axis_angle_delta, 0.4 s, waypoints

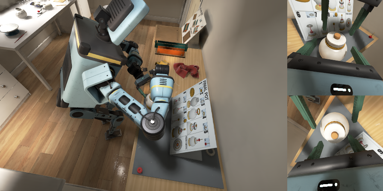R 370 -297 154, 1 -1 -100, 91 41 1, 80. L 354 -243 124, 31 -89 -33, -94 -33 0, 110. Base. Camera 68 -738 853, 25 53 -81, 93 -36 5

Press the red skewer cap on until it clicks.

right position: -5.9 -15.0 -1.0; rotation: 0.01 0.02 1.00 22.7; gripper: 4.7
left position: 6.0 7.2 3.4; rotation: 0.95 0.32 -0.02 26.1
base: 0.0 0.0 0.0
